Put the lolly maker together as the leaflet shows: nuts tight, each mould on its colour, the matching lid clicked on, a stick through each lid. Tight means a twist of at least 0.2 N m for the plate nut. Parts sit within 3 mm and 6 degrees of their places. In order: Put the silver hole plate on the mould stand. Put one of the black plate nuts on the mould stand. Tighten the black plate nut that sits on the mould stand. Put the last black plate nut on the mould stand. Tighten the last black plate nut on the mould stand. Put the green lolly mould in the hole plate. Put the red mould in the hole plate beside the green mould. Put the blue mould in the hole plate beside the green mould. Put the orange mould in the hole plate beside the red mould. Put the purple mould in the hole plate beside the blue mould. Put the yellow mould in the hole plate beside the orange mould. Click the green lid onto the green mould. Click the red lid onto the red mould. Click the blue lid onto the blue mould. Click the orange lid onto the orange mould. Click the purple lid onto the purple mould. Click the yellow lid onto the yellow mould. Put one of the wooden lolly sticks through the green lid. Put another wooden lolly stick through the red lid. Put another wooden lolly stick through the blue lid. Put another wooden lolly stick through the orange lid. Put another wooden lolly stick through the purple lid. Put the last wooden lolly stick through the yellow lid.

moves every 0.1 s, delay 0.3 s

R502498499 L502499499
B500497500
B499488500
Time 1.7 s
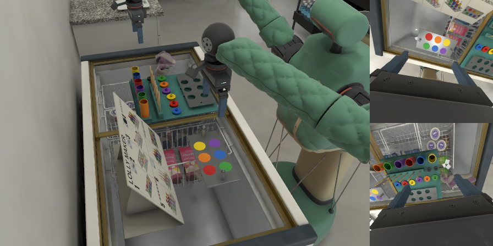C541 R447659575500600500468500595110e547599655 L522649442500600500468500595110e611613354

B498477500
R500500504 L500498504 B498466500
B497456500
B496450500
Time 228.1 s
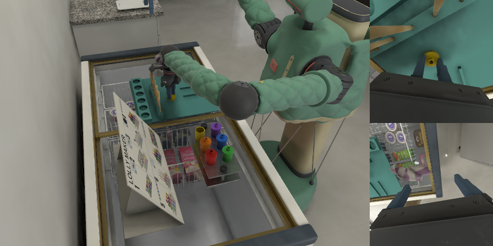C541 R453659654500600500468500595110e554615730 L484720545500600500540500592018e543640435

L502490499
L503480494
L506471484
L511467472499500499500
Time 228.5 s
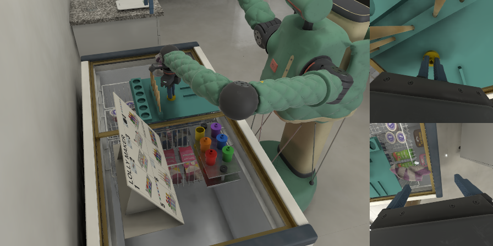C541 R453659654500600500468500595110e554615730 L484719545500600500540500592013e543640435

L516468460498500496500e523489477
L519473453498500494500e526491474
L520477449498499494500e528495472
L520479448498499494500e528498473
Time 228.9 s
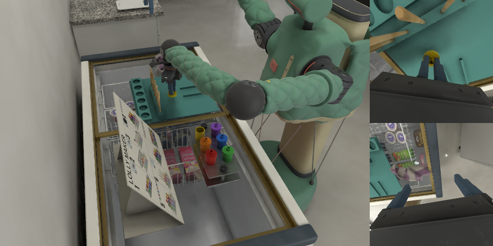C541 R453659654500600500468500595110e554615730 L486709539500600500540500592013e548636430

L520480447497499494500e529499473
L520481448497499495500e529499475
L520482449497499495500e530500476
L520483446498499494500e531502476
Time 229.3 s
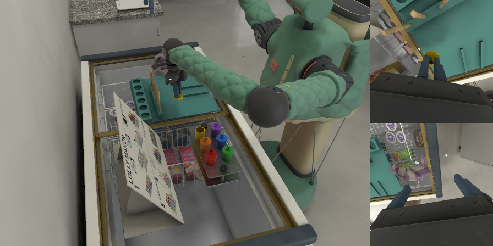C541 R453659654500600500468500595110e554615730 L495699516509600497539499592013e565632414

L520485446498500494500e530503478
L520488446497500494500e529504480
L521494447497499494500e528507481
L519501452497499494500e524510483
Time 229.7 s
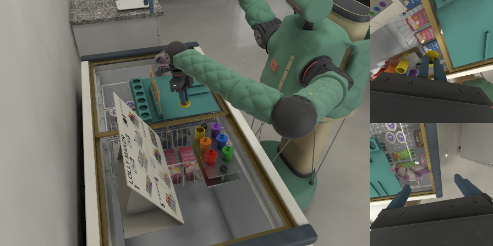C541 R453659654500600500468500595110e554615730 L502692494516598494538499592013e580631403

L514510463e517512486
L508515477e509512491
L504513489
L502507496
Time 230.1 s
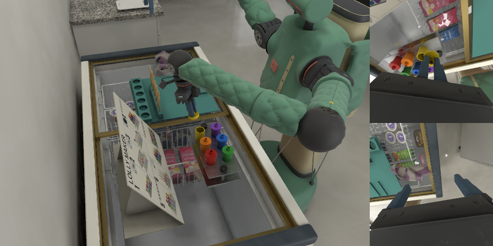C541 R453659654500600500468500595110e554615730 L510691474524597491537500593013e592635395

L502502499
hold
hold
hold
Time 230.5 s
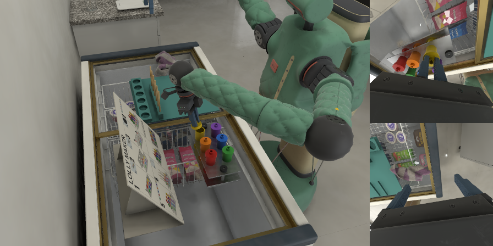C541 R453659654500600500468500595110e554616730 L511696470524597490537500593013e594637393

L502503499
L503506499
L505506498
L506504498
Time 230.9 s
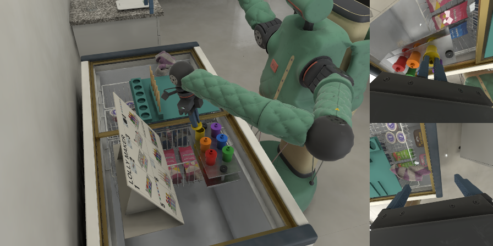C541 R453659654500600500468500595110e554615730 L511696469524597490537500593013e594637393

L507502498
L507500497
L506499497
L505499498
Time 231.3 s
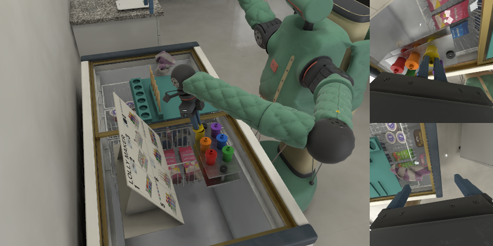C541 R453659654500600500468500595110e554615730 L513699469524597490538500593013e595639392

L504500499501500503500
L503501499502500506500
L503502499504500510500
L503502498505500512500e519508490
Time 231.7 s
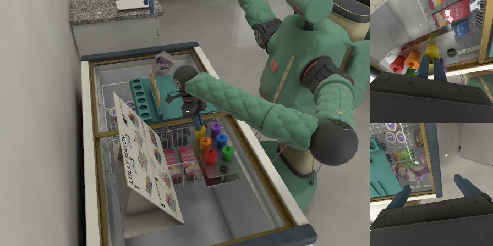C541 R453659654500600500468500595110e554615730 L514699468523597491537500593013e598639390

L502503499506500513500
L500503500505500513500
L500503500503500508500
L501501500502500503500
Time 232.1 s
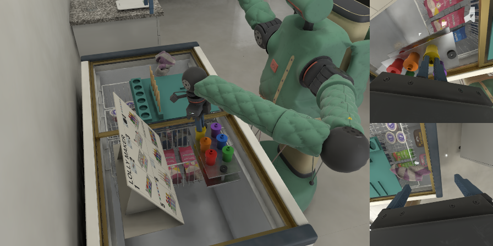C541 R453659654500600500468500595110e554615730 L515700468510599496537500593013e604642387

hold
hold
L501504499
L501507499
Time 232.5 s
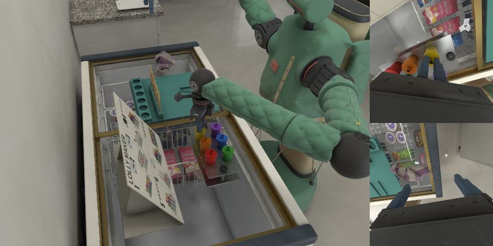C541 R453659654500600500468500595110e554615730 L515701468500600500537500593013e610644384

L501509499
L501510499
hold
L501508499
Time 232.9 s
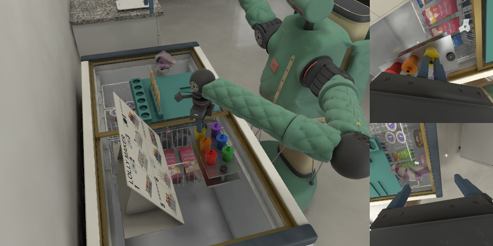C541 R453659654500600500468500595110e554615730 L515701468500600500537500593013e610645384

L501505499500500500500
L501501499
hold
hold
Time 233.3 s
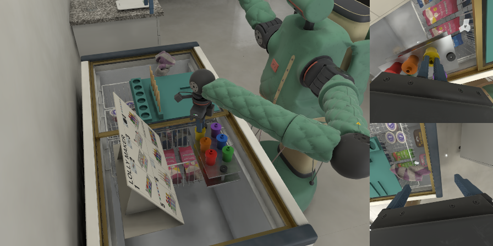C541 R453659654500600500468500595110e554615730 L515701468500600500537500593013e609645384

hold
hold
L501501499500500500515
hold
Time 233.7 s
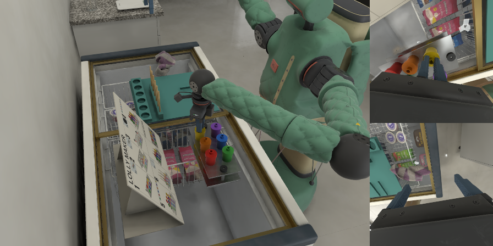C541 R453659654500600500468500595110e554615730 L515701468500600500538500593013e610645384

hold
hold
L501500500
L502495500
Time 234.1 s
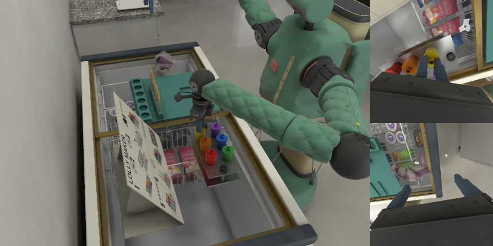C541 R453659654500600500468500595110e554615730 L515701468500600500538500593027e610645384

L501489500
L497477504e492487506
L491469510
L482466520
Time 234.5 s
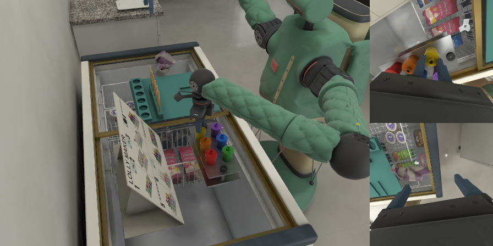C541 R453659654500600500468500595110e554615730 L515699468500600500538500593028e610644384

L473470528
L468475533e455480526
L467479534e455481528
L467481535e455484530
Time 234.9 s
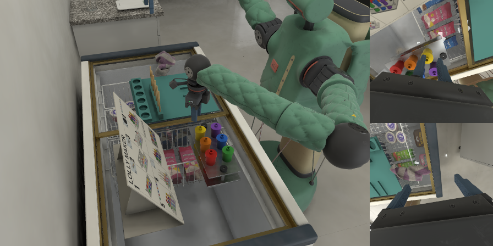C541 R453659654500600500468500595110e554615730 L507687476500600500538500593028e600637390

L467483535e455488531
L466485536e455489533
L465488537e455491535
L465495536e457495535
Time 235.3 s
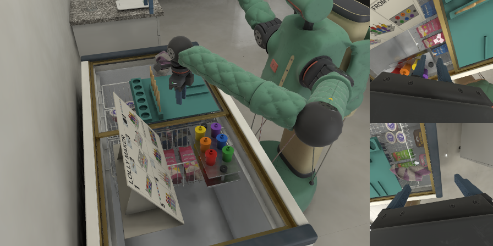C541 R453659654500600500468500595110e554615730 L493679490500600500537500593028e583629402

L467501534e459499534
L475508527
L484513518
L493513508
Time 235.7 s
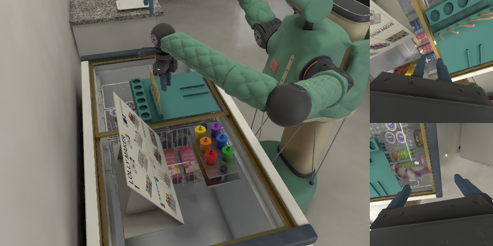C541 R453659654500600500468500595110e554615730 L478677506501600500538500593028e567625416

L498509502
L501504500
hold
hold
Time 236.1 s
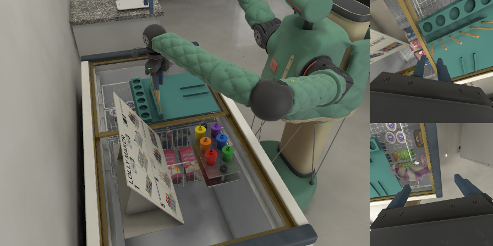C541 R453659654500600500468500595110e554615730 L473682511500600500537500593028e562627420

hold
L501504500
L501511500
L501520500
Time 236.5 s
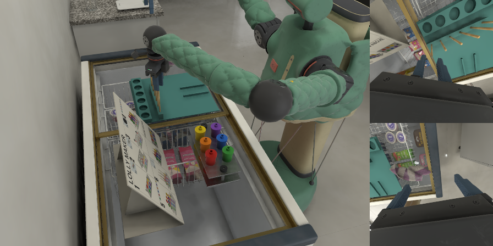C541 R453659654500600500468500595110e554615730 L473683511500600500538500593028e561628420

L501523499e492511502
L502520499
L502511500
L502505500
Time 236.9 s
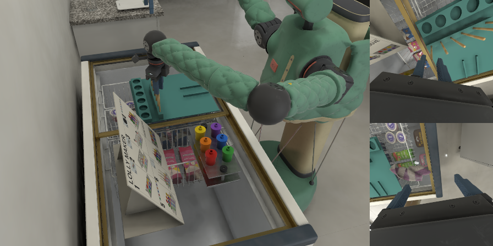C541 R453659654500600500468500595110e554615730 L473690511500600500537500593028e560631419

hold
hold
L501499499500500500472
hold
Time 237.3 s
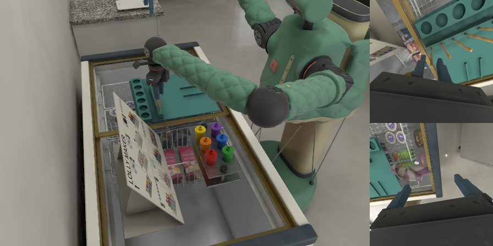C541 R453659654500600500468500595110e554615730 L473694512500600500538500593028e560632419

hold
hold
hold
hold
L501498500
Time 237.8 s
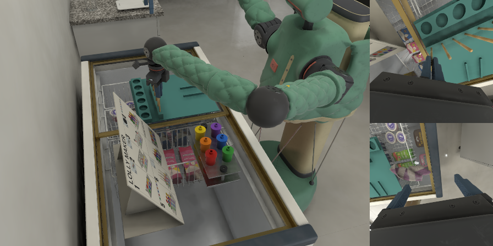C541 R453659654500600500468500595110e554615730 L473694512500600500538500593005e560632419

L501492500
L501485499
L502475499
L504468497500499500500
L513463488500497500500e511486497
L522463477500495500500e522485488
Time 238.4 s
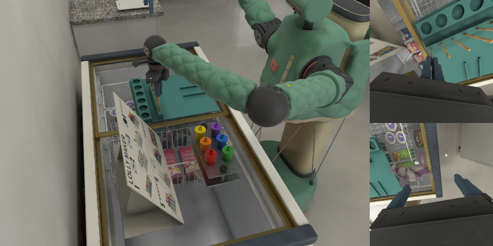C541 R453659654500600500468500595110e554615730 L473690511500600500537500593005e560630419

L532468467500494500500e532490478
L537477462500495500500e535497474
L539482459500496500500e538502471
L540484458500497499500e539504472
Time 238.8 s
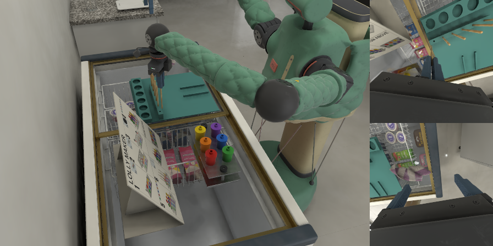C541 R453659654500600500468500595110e554615730 L479676505500600500533500594005e571624413

L540486459500497499500e540506473
L539486459500497500500e542507474
L540486458500497500500e543508476
L541486458500497499500e543510477
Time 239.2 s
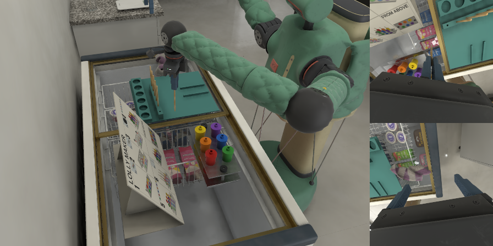C541 R453658654500600500468500595110e554615730 L493670491500600500528500596005e584624404

L541486458500497499500e543511479
L540488459500497499500e543512481
L540489458500497500500e544515482
L540491457499497500500e544518483
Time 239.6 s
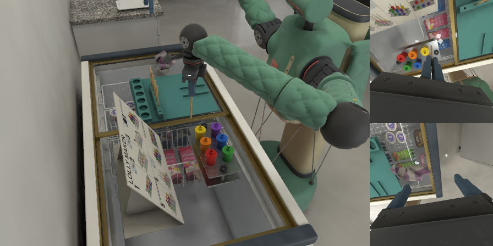C541 R453659654500600500468500595110e554615730 L509664474499600500524500597005e604627392

L540495458499496499500e543519485
L539501459500495499500e543522487
L532509467500496500500e536523489
L522515477500497500500e524518493
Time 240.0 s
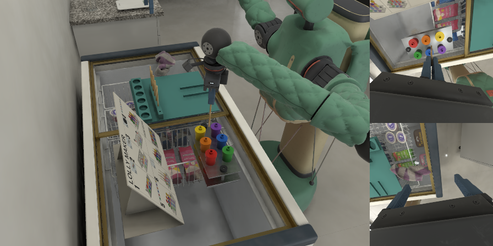C541 R453659654500600500468500595110e554615730 L527660454499600500519500598005e630635382

L512515488
L506512495
hold
hold
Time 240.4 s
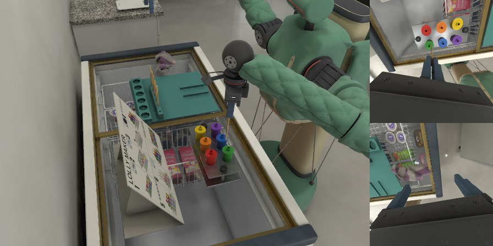C541 R453658654500600500468500595110e554615730 L537663443499600500514500599005e641642379

hold
L501499500
hold
L500500500
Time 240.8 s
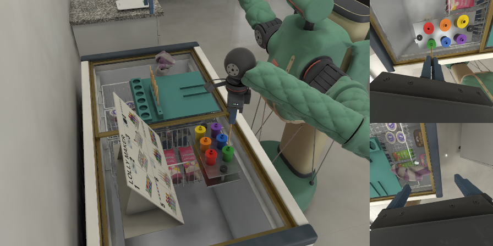C541 R453659654500600500468500595110e554615730 L539667441500600500514500599005e643644378

hold
hold
hold
L502504500
L503510500
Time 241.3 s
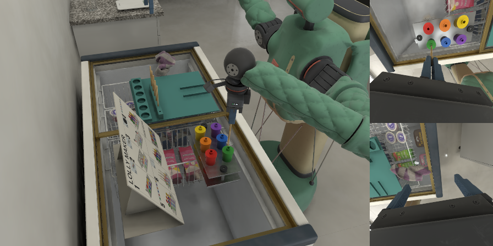C541 R453659654500600500468500595110e554615730 L538667441500600500514500599005e643644378

L503516500
L502521500
L501531500
L501541500e501513497
L501542499e502513497
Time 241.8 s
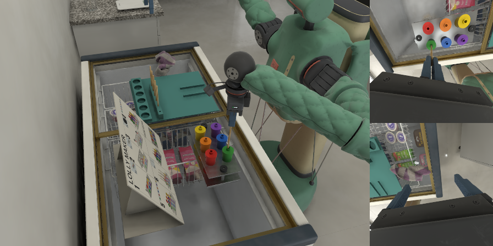C541 R453659654500600500468500595110e554615730 L539672441500600500514500599005e644647378

L501539500e499512498
L502528500e498509499
L502515500
L501505500
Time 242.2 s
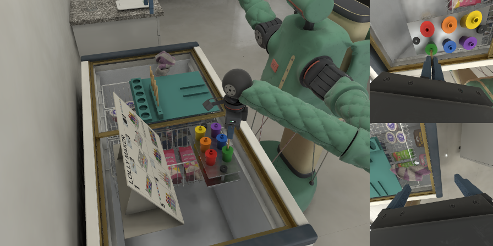C541 R453659654500600500468500595110e554615730 L539688441500600500514500599004e645653376

L501501500
hold
hold
L501500500500500500517
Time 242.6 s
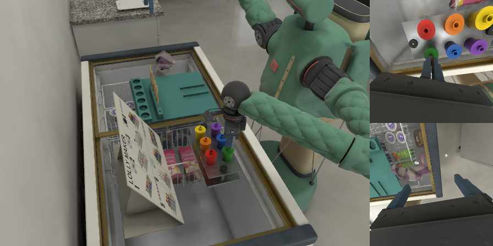C541 R453659654500600500468500595110e554615730 L539695441500600500514500599005e646654376

hold
hold
hold
L501495500
L501490500
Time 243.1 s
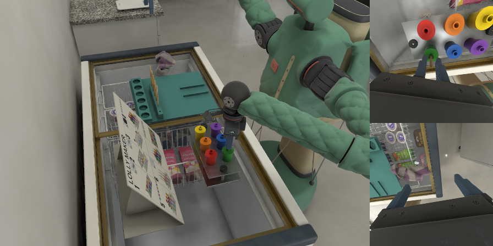C541 R453659654500600500468500595110e554615730 L539695441500600500514500599022e646654376

L501482500
L500473502
L493468509500502500500
L483469520500505500500e468476507
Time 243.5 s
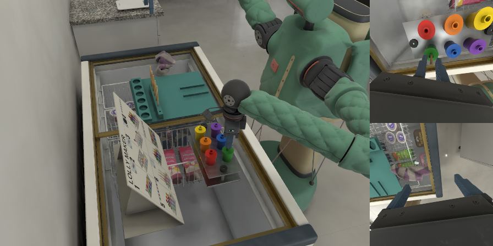C541 R453659654500600500468500595110e554615730 L539692441500600500514500599022e646653376

L474474531500506500500e457471510
L469481538500506500500e449472513
L466489540500505500500e446477515
L466493540500504500500e445479518
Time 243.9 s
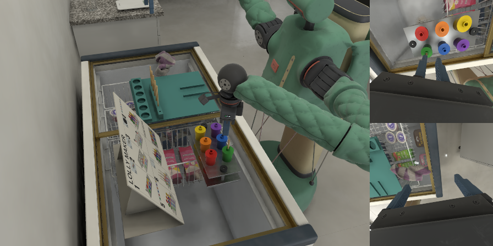C541 R453658653500600500468500595110e554615730 L532679449500600500519500598022e635644379

L466495541500503501500e445481520
L465495542500503501500e446482522
L465495542500503501500e446484524
L466496540500503501500e448487526
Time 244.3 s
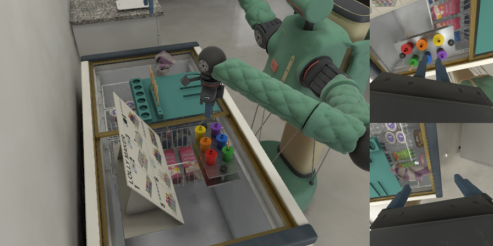C541 R453659654500600500468500595110e554615730 L520676464501600500525500597022e620637384

L465496541501503500500e448488528
L466496540501503500500e451490529
L465496541500503501500e451490532
L466496541500503501500e452493533
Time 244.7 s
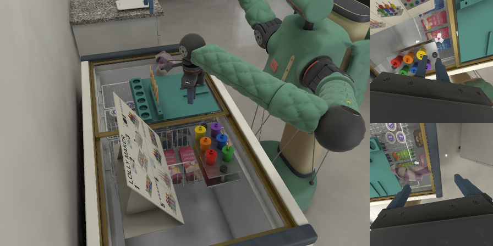C541 R453659654500600500468500595110e554615730 L505675481500600499529501596022e599629394

L467497540500503501500e453496534
L466498540500503501500e455498535
L466502540500504501500e456500537
L466506540501505500500e456503538
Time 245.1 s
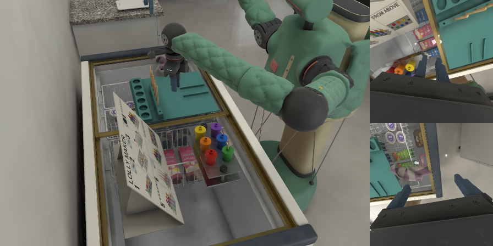C541 R453659654500600500468500595110e554615730 L488674501500600500533500594022e575624410

L471512534501505500500
L479517525
L489517514500502501500
L496513506
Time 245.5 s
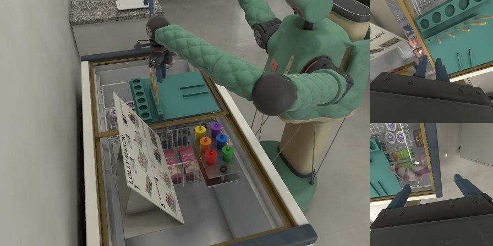C541 R453659654500600500468500595110e554615730 L474677518501600500539500592022e559624424

L500507501
hold
hold
hold
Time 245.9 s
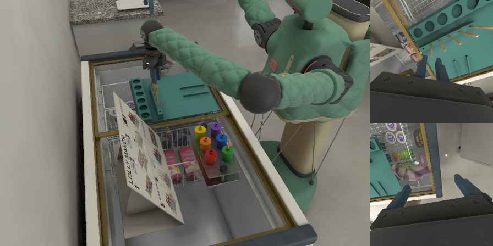C541 R453659654500600500468500595110e554615730 L470683521500600500541500591022e555627427

hold
hold
L502498499
hold
L502498499
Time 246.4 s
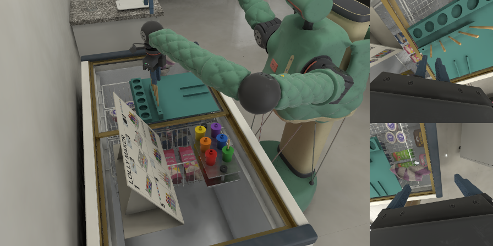C541 R453659654500600500468500595110e554615730 L470683522500600500541500591022e555627427

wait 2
L502504499
L502511499
L502520499e494509502
L501524499
L501520500
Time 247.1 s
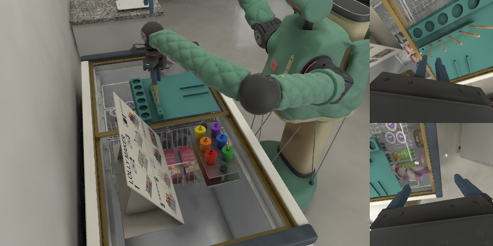C541 R453659654500600500468500595110e554615730 L471685521500600500541500591022e555628426

L501511500
L502504499
hold
hold
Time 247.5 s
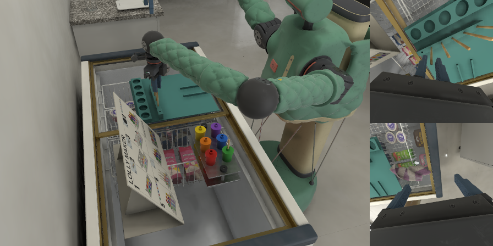C541 R453659654500600500468500595110e554615730 L470693521500600500541500591022e554631426

hold
L501499500500500500478
hold
hold
hold
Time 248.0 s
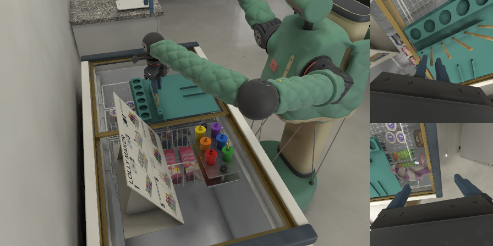C541 R453659654500600500468500595110e554615730 L471694521500600500541500591022e554631426

L501497499
L501492499
L501484499
L502474499
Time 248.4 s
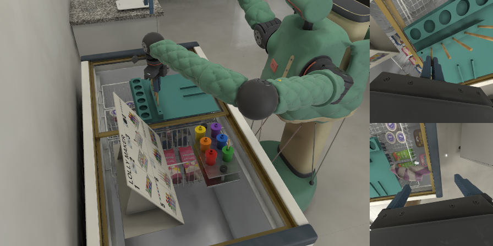C541 R453659654500600500468500595110e554615730 L471694521500600500541500591005e554631426

L504466497500499501500
L510461486500496501500e512485496
L518462473500494500500e521485487
L526468461500493500500e529491477
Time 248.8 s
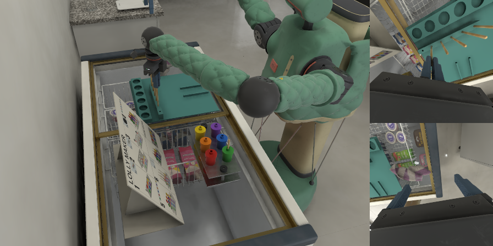C541 R453659654500600500468500595110e554615730 L471685521500600500540500592005e556628426

L530478455500494499500e532498472
L532483451500495499500e536501469
L532485451500495499500e536503470
L532486450500496500500e538505470
